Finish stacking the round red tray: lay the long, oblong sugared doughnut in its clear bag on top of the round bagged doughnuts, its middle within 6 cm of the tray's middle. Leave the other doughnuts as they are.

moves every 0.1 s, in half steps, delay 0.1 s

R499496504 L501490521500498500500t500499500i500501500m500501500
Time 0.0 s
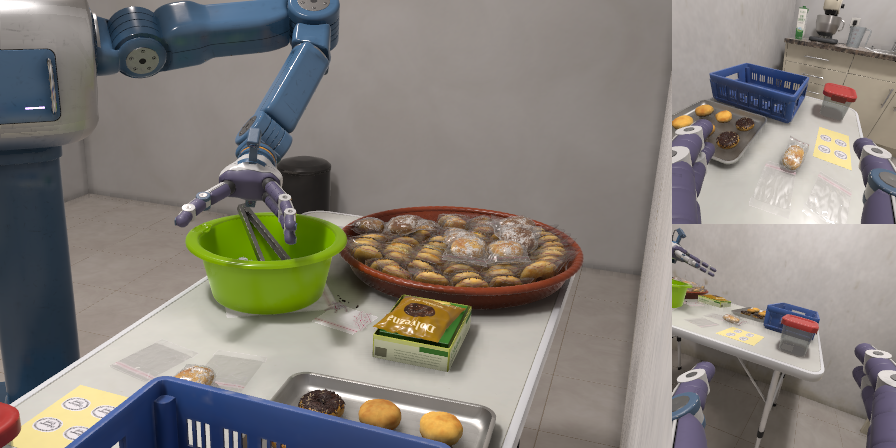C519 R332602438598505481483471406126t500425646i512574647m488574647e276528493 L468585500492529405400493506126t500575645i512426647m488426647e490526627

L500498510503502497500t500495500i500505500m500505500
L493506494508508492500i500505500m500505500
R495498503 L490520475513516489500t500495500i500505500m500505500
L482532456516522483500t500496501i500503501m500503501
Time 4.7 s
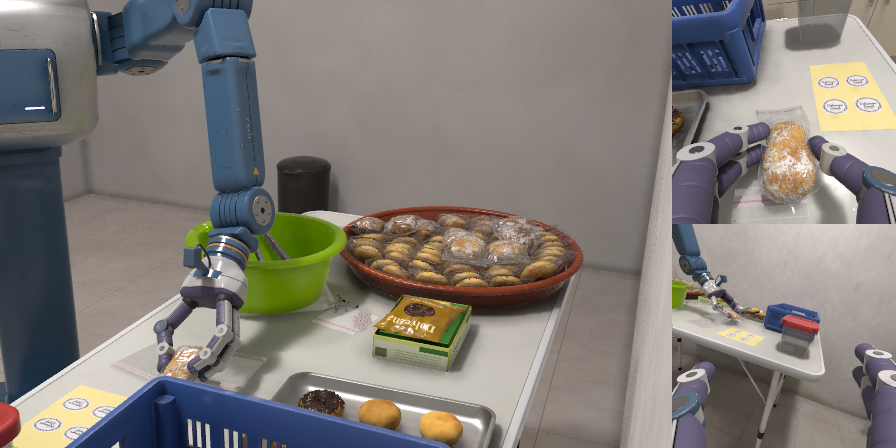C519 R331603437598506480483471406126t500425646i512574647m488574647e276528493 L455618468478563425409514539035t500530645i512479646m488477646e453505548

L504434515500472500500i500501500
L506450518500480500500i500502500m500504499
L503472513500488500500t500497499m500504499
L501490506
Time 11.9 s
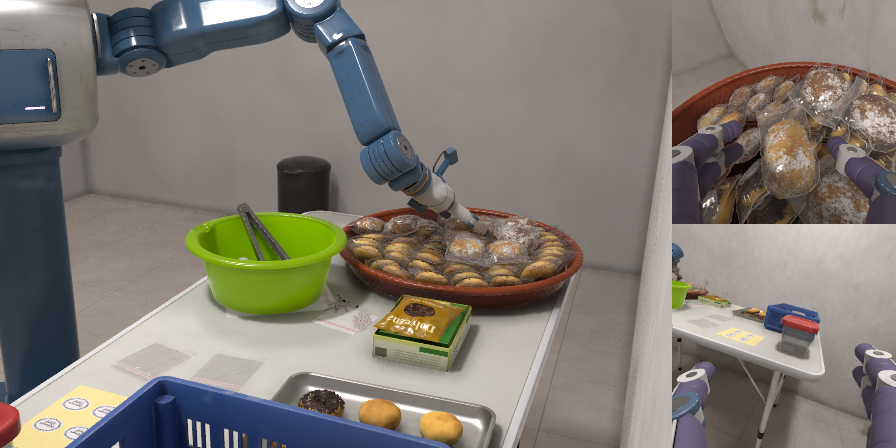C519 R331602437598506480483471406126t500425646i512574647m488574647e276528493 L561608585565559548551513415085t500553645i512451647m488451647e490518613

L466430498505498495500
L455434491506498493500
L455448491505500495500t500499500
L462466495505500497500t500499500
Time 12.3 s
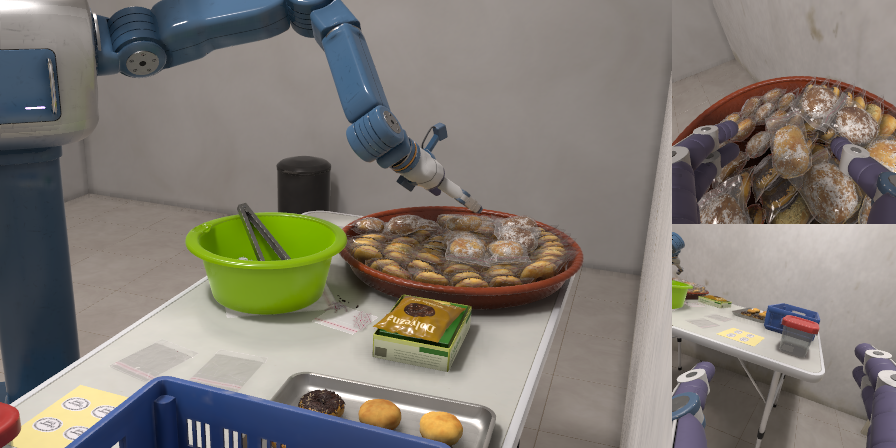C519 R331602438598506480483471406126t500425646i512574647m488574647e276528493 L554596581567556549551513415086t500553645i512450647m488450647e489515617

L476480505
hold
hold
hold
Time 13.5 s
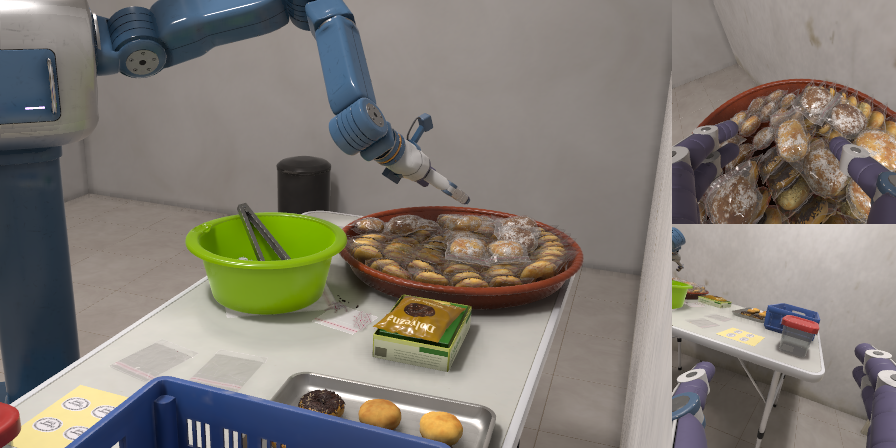C519 R331602438598506480483471406126t500425646i512574647m488574647e276528493 L550593579567555550551514415085t500552645i512450647m488450647e489513616

hold
hold
hold
hold
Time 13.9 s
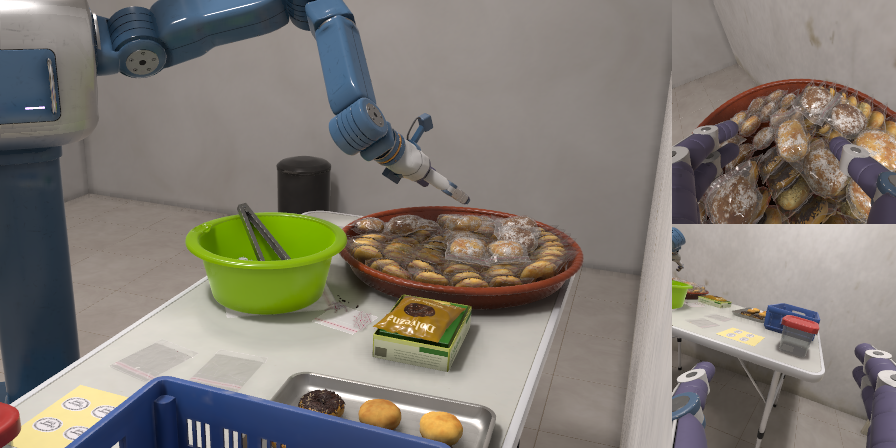C519 R331603438598506480483471406126t500425646i512574647m488574647e276528493 L550593579567555550551514415085t500552645i512450647m488450647e489513616

done
